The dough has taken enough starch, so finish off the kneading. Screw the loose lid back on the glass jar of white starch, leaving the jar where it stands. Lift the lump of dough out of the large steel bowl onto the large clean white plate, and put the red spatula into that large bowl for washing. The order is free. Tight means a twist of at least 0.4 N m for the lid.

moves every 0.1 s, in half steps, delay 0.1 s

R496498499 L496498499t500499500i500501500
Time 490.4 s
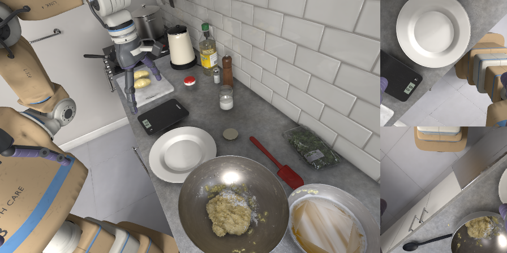C545 R420571290500600500533500594126t500426646i500574647e373524251 L457578365500600499467499406126t500575646i500426647e401515354

L505506503501496496500t500488500i500512500
R496498497 L519522508500492492500
L538540514501486486500t500489500i500511500
L557558522502478480500t500493499i500510499
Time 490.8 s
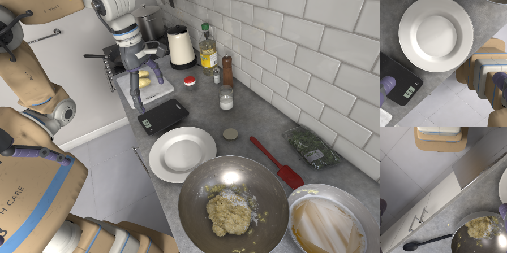C545 R420571290500600500533500594126t500426646i500574647e374524251 L462583367505600500473501404108t500563646i500438647e404518349

L570570529501474474500t500494500i500510500
L575578532502472470500t500495500i500504500
L577580534504470470500t500496500
L577578532504470470500t500495501i500516500e551542480
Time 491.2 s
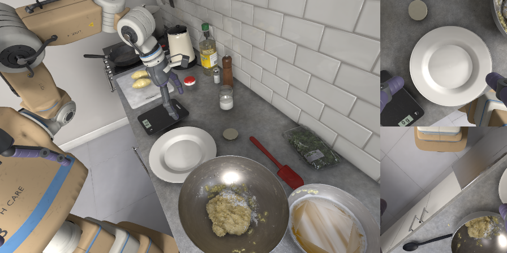C545 R420571290500600500533500594126t500426646i500574647e374524251 L480600374524597504494506400094t500556646i500445647e415526341

L577580532503470468500t500499500i500503500e552544486
L579582533503468468500t500499500e557552490
L577580531502470470500
L579582531503470468500t500499500
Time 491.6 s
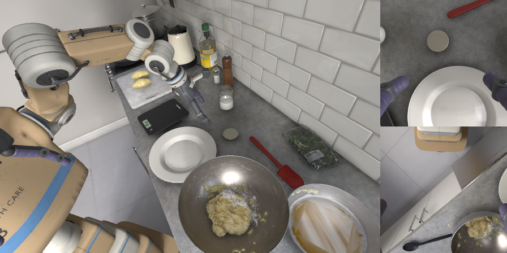C545 R420571290500600500533500594126t500426646i500574647e373524251 L498618382542590513518506402088t500554646i500449647e427537339

L575578530502470470500
L568574527502472472500
L551562519501476474500i500499500
L529546508503482478500
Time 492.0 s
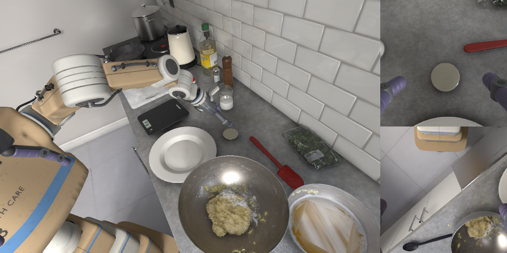C545 R420571290500600500533500594126t500426646i500574647e373524251 L513634389554580524539502408088t500553646i500448647e437551338

L510528500501488486500e510530490
L500510498
hold
hold
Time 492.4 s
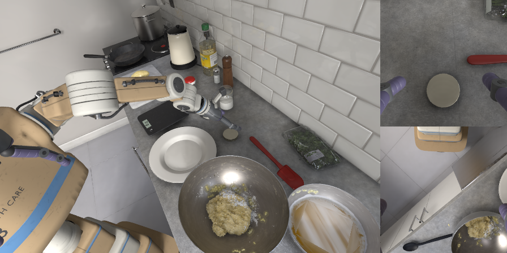C545 R420571290500600500533500594126t500426646i500574647e373524251 L515638389558577528543500410088t500553646i500448647e439555337

hold
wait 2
L494492499
hold
hold
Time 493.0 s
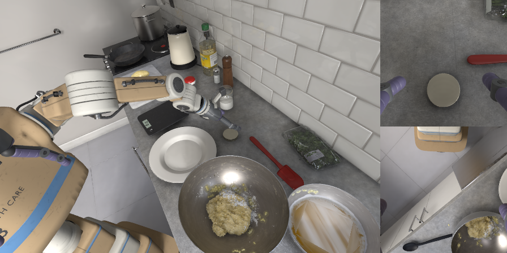C545 R420571290500600500533500594126t500426646i500574647e373524251 L515638389558577528543500410088t500553646i500448647e438555337

hold
L496514499t500495500i500504500
L496532499
L496546501i500504500
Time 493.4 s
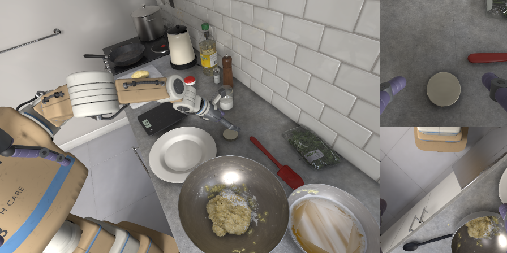C545 R420571290500600500533500594126t500426646i500574647e373524251 L514641389558577527543500410083t500550646i500450647e439557337

L494554501i500504500
L494552501t500499500i500505500
L496544499t500503500i500500499
L496536497t500492499i500514499
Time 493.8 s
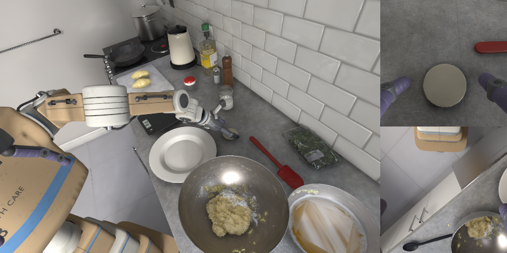C545 R420571290500600500533500594126t500426646i500574647e373524251 L514653390558577527543500410077t500549646i500454647e442565337

L496526499t500497500i500501500e509522506
L498514500t500489499i500516499e505512505
L498502500t500501500i500495500e502504502
Le502502502
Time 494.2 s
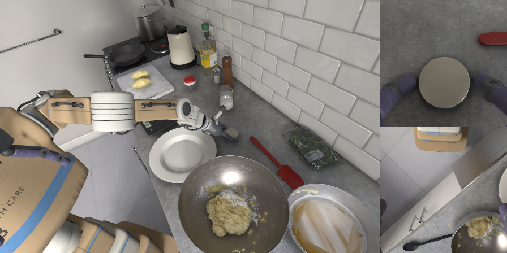C545 R420571290500600500533500594126t500426646i500574647e373524251 L514658390558577528543500410060t500541646i500464646e443568337

hold
Li500496500
Lt500495500i500505500
Li500505500
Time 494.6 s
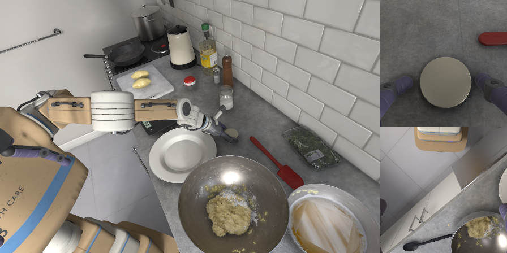C545 R420571290500600500533500594126t500426646i500574647e373524251 L514657390558577528543500410072t500545646i500456646e443568337

Lt500495500i500505500
Lt500495500i500505500
Lt500495500i500505500
Lt500495500i500505500
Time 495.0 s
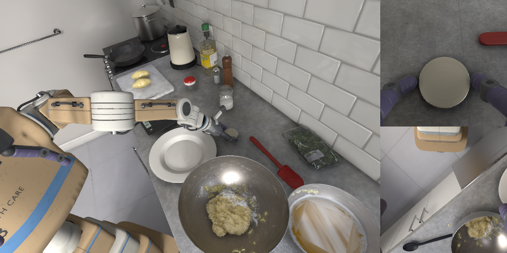C545 R420571290500600500533500594126t500426646i500574647e373524251 L514657390558577528543500410058t500538646i500462646e443568337

Lt500499500i500501500
Lt500490498i500515497
Lt500479495i500531492
Lt500471491i500541485
Lt500474492i500538487
Lt500477493i500532488
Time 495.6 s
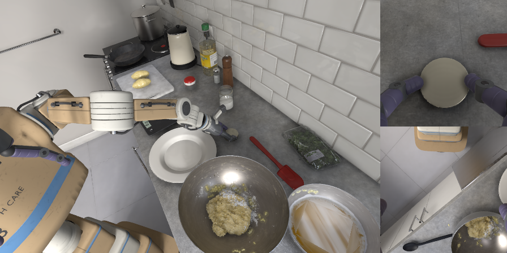C545 R420571290500600500533500594126t500426646i500574647e373524251 L514656390558576528543500410042t500530645i500472645e443568337

Li500533487
Lt500476492i500534486
Li500535486
L496502499500498500500
L497486504500494500500
L498464512500486500500
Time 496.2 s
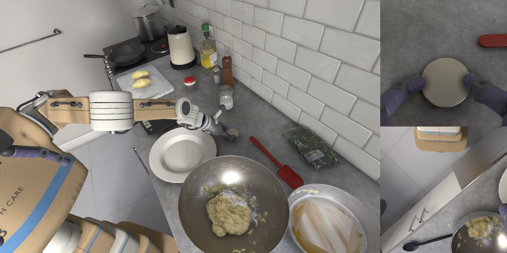C545 R420571290500600500533500594126t500426646i500574647e374524251 L514656390558576528544500410041t500530645i500471645e443567337

L500440529502470500500
L499430543502456500500
L501430553500444500500
L503438562500438500500e511482537
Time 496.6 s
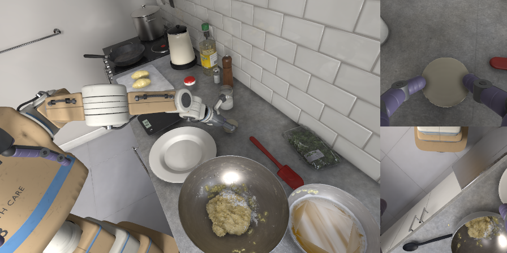C545 R420571290500600500533500594126t500426646i500574647e373524251 L514644397549576542566500425041t500530645i500471646e442561338

L504444566500438500500
L505444564500438500500
L501446562502440500500
L502448560502442500500
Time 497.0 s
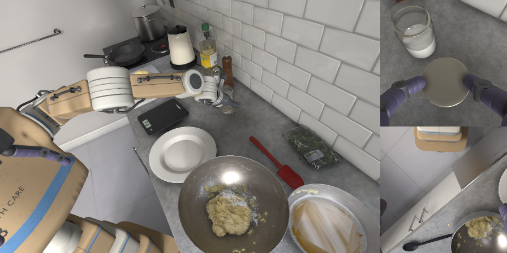C545 R420571290500600500533500594126t500426646i500574647e373524251 L516633412524577559593499462041t500530645i500471646e446560351

L500458549502454500500
L497472532502470500500
L495482513502484500500
L496490501
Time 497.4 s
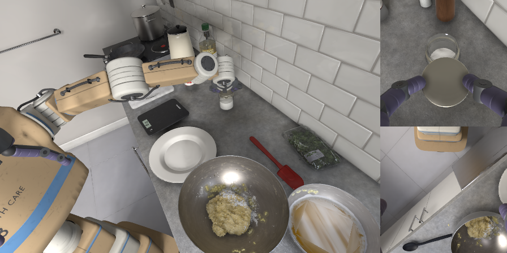C545 R420571290500600500533500594126t500426646i500574647e373524251 L516626422505577564600500492041t500530645i500472646e450564362

hold
hold
hold
hold
L494498499
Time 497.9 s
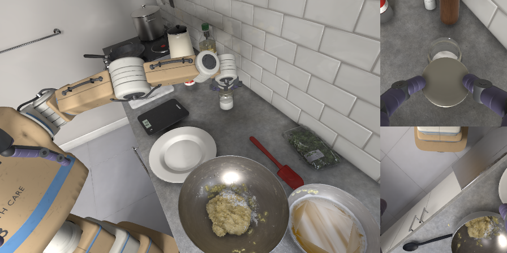C545 R420571290500600500533500594126t500426646i500574647e373524251 L516625422505576564600500493041t500530645i500472646e450564362

hold
hold
hold
L498494530490502500500
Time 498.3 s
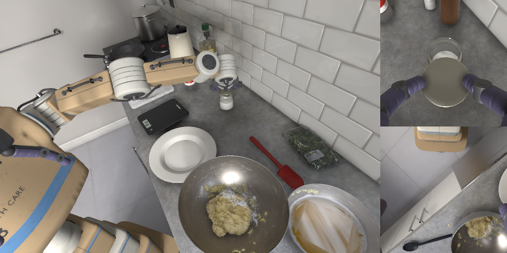C545 R420571290500600500533500594126t500426646i500574647e373524251 L516625422505576564600500493041t500530645i500472646e450564362

L499494561482506500500
L500496576479508502500
L502496568479508502500
L501504545484504501500
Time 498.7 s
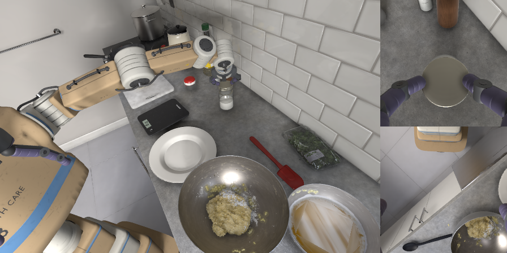C545 R420571290500600500533500594126t500426646i500574647e373524251 L517626436506585552599500488041t500530645i500472646e450567382

L496512518487502501500
L494512501492500500500
L492510498
L491508496
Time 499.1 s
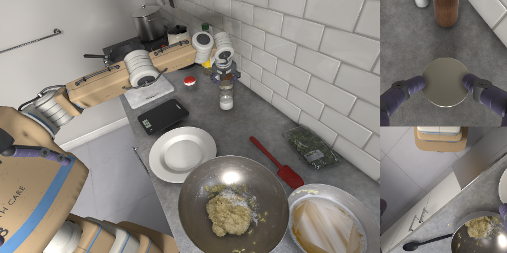C545 R420571290500600500533500594126t500426646i500574647e373524251 L518629439505588546599500488041t500530645i500472646e449574390

L491504494
L491502494
L491502494
L492500490504500499500
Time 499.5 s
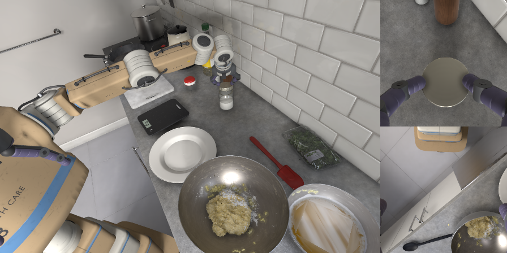C545 R420571290500600500533500594126t500426646i500574647e373524251 L517631438506588546599500488041t500530645i500471646e449573389

L492502488509500498500
L492504488517500497500
L492504490523500497500
L493502492523500497500
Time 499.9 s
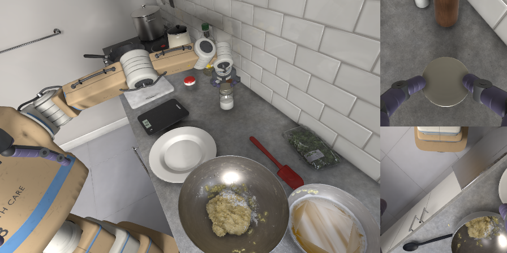C545 R420571290500600500533500594126t500426646i500574647e373524251 L517632437507582556599500487041t500530645i500472646e451569378

L493500494519500498500
L495500497513500499500
L495498497
hold
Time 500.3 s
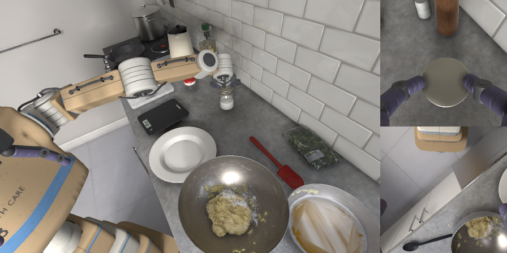C545 R420571290500600500533500594126t500426646i500574647e373524251 L517632436508576564599500488041t500530645i500472646e451570372

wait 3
L495496497
hold
hold
L495498497
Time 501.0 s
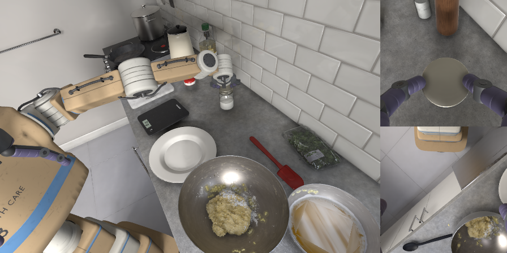C545 R420571290500600500533500594126t500426646i500574647e373524251 L517632436508576564599500488041t500530645i500472646e451570372

L495500497
L494504499
L494506499500502500500
L494508499500510500500
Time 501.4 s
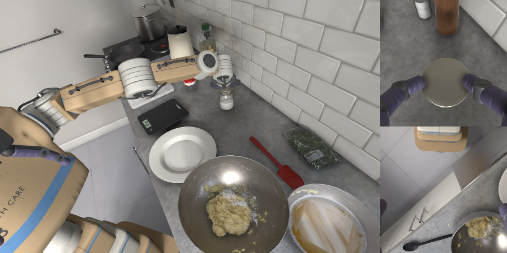C545 R420571290500600500533500594126t500426646i500574647e373524251 L517633436508576564599500488041t500530645i500472646e451570371

L494508499498520502500
L492510498498534502500
L489510502500546502500
L487510501498552502500
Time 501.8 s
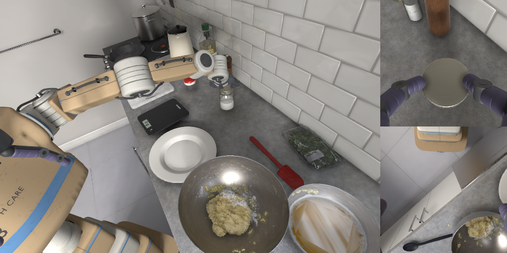C545 R420571290500600500533500594126t500426646i500574647e374524251 L517633436520576562595500469041t500530645i500472645e450565365

L487508503498554502500
L489508504500552502500
L491508506500554500500
L491508506498554502500
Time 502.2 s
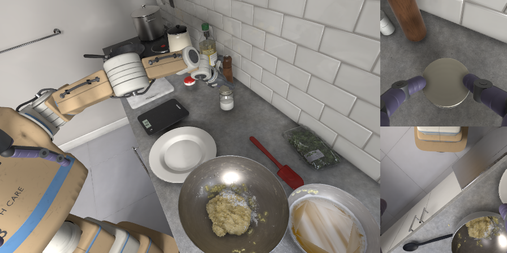C545 R420571290500600500533500594126t500426646i500574647e374524251 L516633436543576549575500434041t500530645i500472645e449561364

L492508507498552502500
L492508507500554502500
L492508507500554502500
L494508507498554502500
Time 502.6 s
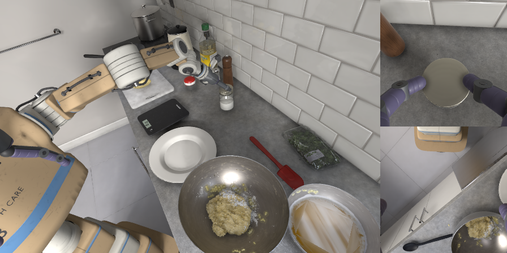C545 R420571290500600500533500594126t500426646i500574647e374524251 L516633437558576529544501410041t500530645i500472645e448560375

L495510505498552502500
L495510505500552502500
L497510505500554502500
L497510505500552502500
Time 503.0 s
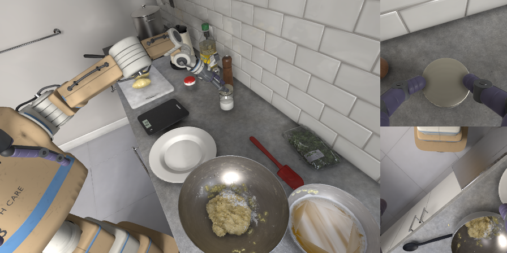C545 R420571290500600500533500594126t500426646i500574647e374524251 L516633437564576507511500401041t500530645i500472645e447561388

L497510504500550502500
L495510503498540502500
L496510501498530500500
L494502501500516500500
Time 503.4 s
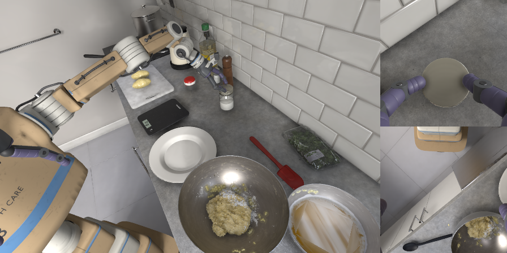C545 R420571290500600500533500594126t500426646i500574647e374524251 L517633438562576483473500404041t500530645i500472645e437572413

L494496501
L492496498
hold
L493496496
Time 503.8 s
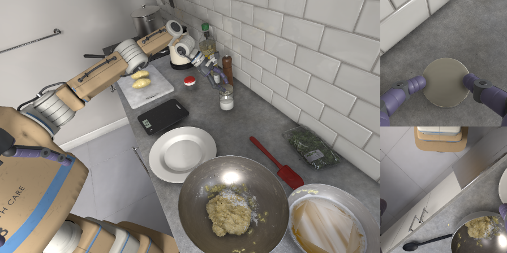C545 R420571290500600500533500594126t500426646i500574647e374524251 L517633438561577480469500405041t500530645i500472645e435573415

hold
Li500534486
L495492497t500484496i500524492
L495490497t500501500i500503499
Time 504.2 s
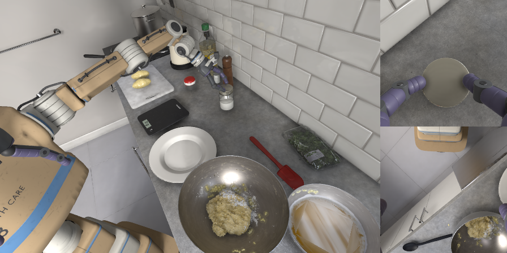C545 R420571290500600500533500594126t500426646i500574647e373524251 L516633438561577480469500405041t500530645i500472646e435574416

L493488494t500513501i500487501e500494498
L494488491500498500500t500515501i500484501e510484484
L494488489500482500500i500483501
L495486487500464500500t500505500i500492500
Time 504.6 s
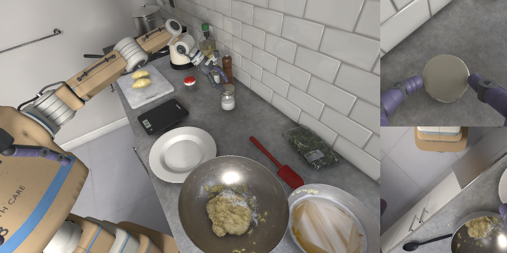C545 R420571290500600500533500594126t500426646i500574647e373524251 L516631438561577481471499404064t500542646i500461647e439568410

L496486489502450500500
L496492491502440500500
L495496493500432500500
L495498493500426500500
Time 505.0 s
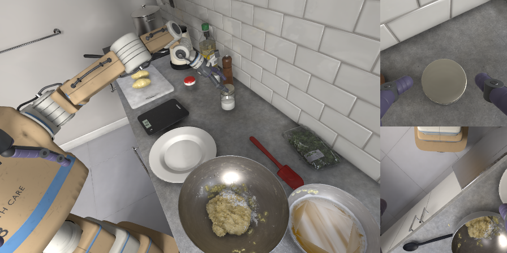C545 R420571290500600500533500594126t500426646i500574647e373524251 L517630437564576503504500400071t500544646i500456647e446560390

L497500493502422502500
L500498492502418502500
L502498492502420500500
L503498495502422500500
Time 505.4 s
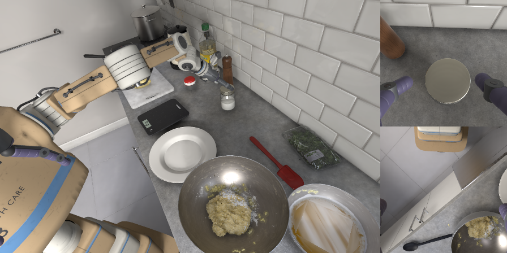C545 R420571290500600500533500594126t500426646i500574647e373524251 L516630437552577537558500418071t500544646i500456647e449560367

L503498495502426500500
L501498496502434500500
L501504496502446500500
L501510496500458498500
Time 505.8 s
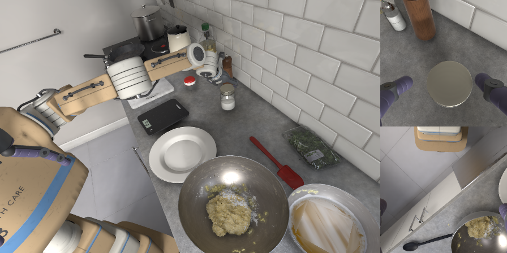C545 R420571290500600500533500594126t500426646i500574647e373524251 L517630436525577559592500460071t500544646i500456647e450565364

L498512498500474498500
L494510499
L494504499
hold
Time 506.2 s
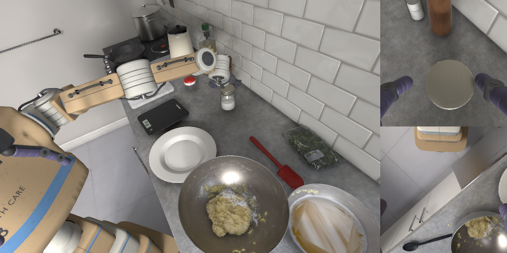C545 R420571290500600500533500594126t500426646i500574647e373524251 L517633436513577563598500480071t500544646i500456647e451570369

hold
hold
hold
L501498494
L506500493
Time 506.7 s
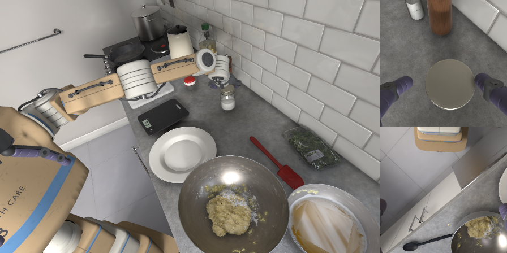C545 R420571290500600500533500594126t500426646i500574647e373524251 L518633436513577563598500480071t500544646i500456647e451570370

L503498495
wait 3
Lt500495500i500505500
hold
Lt500495500i500505500
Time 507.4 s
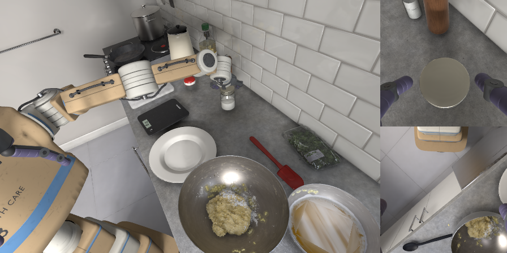C545 R420571290500600500533500594126t500426646i500574647e373524251 L519634435513577563598500480070t500544646i500457647e452571371

Lt500495500i500505500
Lt500495500i500505500
Lt500495500i500505500
Lt500501500i500505500
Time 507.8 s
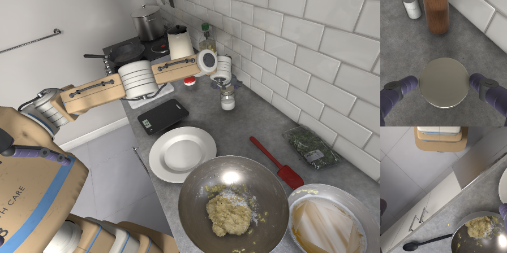C545 R420571290500600500533500594126t500426646i500574647e373524251 L519634435513577563598500480056t500537646i500463647e452571371

Lt500499500i500501500
Lt500488498i500516497
Lt500476494i500531491
Lt500470490i500540484
Lt500475492i500535487
